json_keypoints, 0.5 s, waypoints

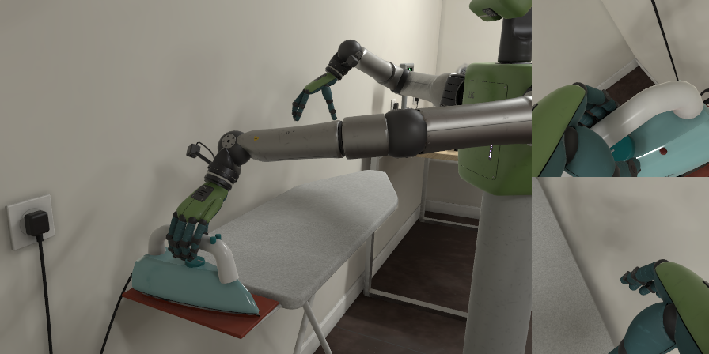R 450 -357 1163, 0 0 -100, 100 2 0, 96, tips 15 -12 123, 21 106 124, 4 106 125, -13 107 122, -28 104 102. L 803 186 974, 9 -8 -99, -65 -76 0, 44, tips 15 -19 124, 21 -80 125, 4 -75 125, -13 -75 121, -27 -80 109. Camera 720 1071 1356, -8 -96 -26, -100 8 0
{"right": {"points": [449.8, -356.9, 1282.8, 391.8, -358.1, 1162.9, 507.8, -355.6, 1162.8], "thumb": [14.9, -12.0, 123.1], "index": [21.1, 105.6, 124.2], "middle": [3.9, 106.3, 125.3], "ring": [-12.5, 106.7, 121.6], "little": [-28.2, 104.3, 102.2]}, "left": {"points": [792.6, 195.0, 1093.0, 782.1, 161.2, 974.0, 823.9, 210.0, 973.8], "thumb": [15.2, -18.6, 124.2], "index": [21.1, -80.3, 124.8], "middle": [4.1, -75.4, 125.2], "ring": [-12.6, -74.8, 121.3], "little": [-27.3, -80.0, 109.0]}}

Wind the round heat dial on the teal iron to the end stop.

{"right": {"points": [449.8, -356.8, 1282.9, 391.8, -358.0, 1162.9, 507.8, -355.5, 1162.9]}, "left": {"points": [781.4, 202.5, 1077.9, 772.7, 170.6, 957.9, 807.5, 226.9, 958.7], "thumb": [15.3, -16.4, 124.2], "index": [21.1, -77.1, 124.9], "middle": [4.1, -77.3, 125.1], "ring": [-12.7, -78.4, 121.3], "little": [-28.0, -80.8, 109.1]}}
